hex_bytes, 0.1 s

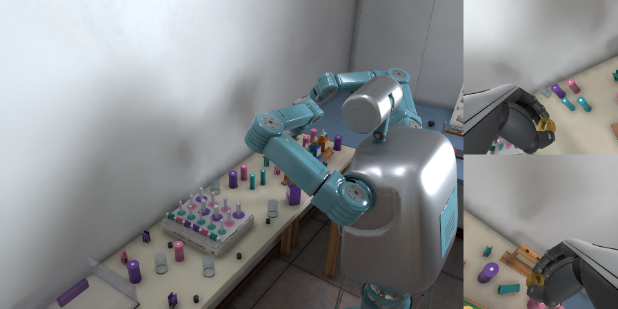R 273 792 1612, 0 100 0, -68 0 74, 19, tips 15 29 124, 24 63 125, 5 63 125. L 151 801 1343, 0 100 0, 99 0 -17, 19, tips 16 -29 124, 24 -63 125, 6 -63 125. Base. Camera 1784, -1 50 86, 100 2 0

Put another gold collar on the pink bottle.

800800800800800800F51800800800800800800800800800800800800800800800F408008008008008008008008008008007F8800
